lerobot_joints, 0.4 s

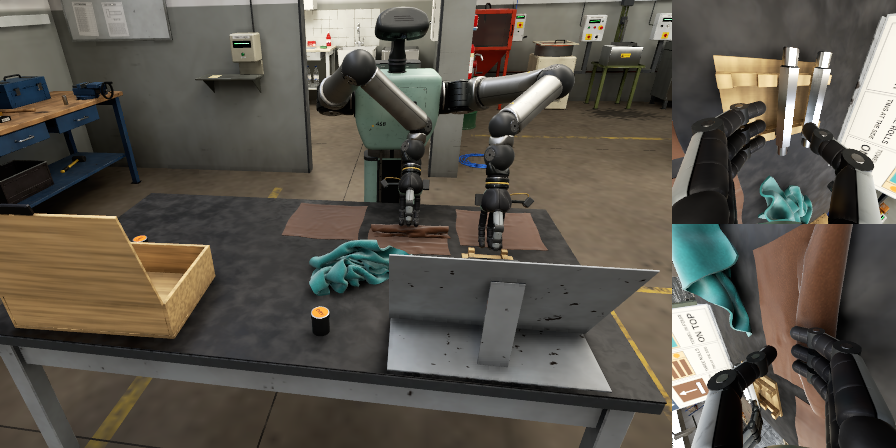R joints 119 -13 -121 118 -74 -21 47, 488 27 59, 65 -7 -75, -75 10 -66, 16, tips 0 -18 145, 23 16 147, 0 16 146, -23 16 147. L joints 113 41 -121 99 -54 -6 -39, 665 235 79, 44 -5 -89, 89 -9 45, 42, tips 0 31 145, 23 -29 147, 0 -29 147, -23 -29 146. Torso joints 691. Base. Camera 1679 -106 666, -88 -7 -46, -6 100 -3
{"right_j1.pos": 119.2, "right_j2.pos": -13.0, "right_j3.pos": -120.5, "right_j4.pos": 118.2, "right_j5.pos": -73.7, "right_j6.pos": -20.6, "right_j7.pos": 47.3, "right_grip.pos": 13, "right_thumb_x.pos": 0.0, "right_thumb_y.pos": -17.5, "right_thumb_z.pos": 144.9, "right_index_x.pos": 23.0, "right_index_y.pos": 16.2, "right_index_z.pos": 146.7, "right_middle_x.pos": 0.0, "right_middle_y.pos": 16.1, "right_middle_z.pos": 146.4, "right_ring_x.pos": -23.0, "right_ring_y.pos": 16.3, "right_ring_z.pos": 146.8, "left_j1.pos": 112.9, "left_j2.pos": 40.9, "left_j3.pos": -121.4, "left_j4.pos": 98.7, "left_j5.pos": -54.4, "left_j6.pos": -6.0, "left_j7.pos": -39.0, "left_grip.pos": 33, "left_thumb_x.pos": 0.0, "left_thumb_y.pos": 30.8, "left_thumb_z.pos": 144.8, "left_index_x.pos": 23.0, "left_index_y.pos": -29.0, "left_index_z.pos": 146.7, "left_middle_x.pos": 0.0, "left_middle_y.pos": -29.0, "left_middle_z.pos": 146.6, "left_ring_x.pos": -23.0, "left_ring_y.pos": -29.1, "left_ring_z.pos": 146.3, "t1.pos": 690.6, "forward.pos": 0.0, "left.pos": 0.0, "turn_left.pos": 0.0}

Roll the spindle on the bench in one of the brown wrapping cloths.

{"right_j1.pos": 119.0, "right_j2.pos": -13.4, "right_j3.pos": -120.5, "right_j4.pos": 118.3, "right_j5.pos": -73.9, "right_j6.pos": -20.6, "right_j7.pos": 47.9, "right_grip.pos": 13, "right_thumb_x.pos": 0.0, "right_thumb_y.pos": -17.6, "right_thumb_z.pos": 145.0, "right_index_x.pos": 23.0, "right_index_y.pos": 16.2, "right_index_z.pos": 147.0, "right_middle_x.pos": 0.0, "right_middle_y.pos": 15.8, "right_middle_z.pos": 146.3, "right_ring_x.pos": -23.0, "right_ring_y.pos": 17.0, "right_ring_z.pos": 147.1, "left_j1.pos": 112.9, "left_j2.pos": 40.9, "left_j3.pos": -121.4, "left_j4.pos": 98.7, "left_j5.pos": -54.4, "left_j6.pos": -6.0, "left_j7.pos": -39.0, "left_grip.pos": 33, "left_thumb_x.pos": 0.0, "left_thumb_y.pos": 30.6, "left_thumb_z.pos": 144.8, "left_index_x.pos": 23.0, "left_index_y.pos": -29.3, "left_index_z.pos": 146.7, "left_middle_x.pos": 0.0, "left_middle_y.pos": -28.8, "left_middle_z.pos": 146.6, "left_ring_x.pos": -23.0, "left_ring_y.pos": -29.2, "left_ring_z.pos": 146.3, "t1.pos": 690.6, "forward.pos": 0.0, "left.pos": 0.0, "turn_left.pos": 0.0}
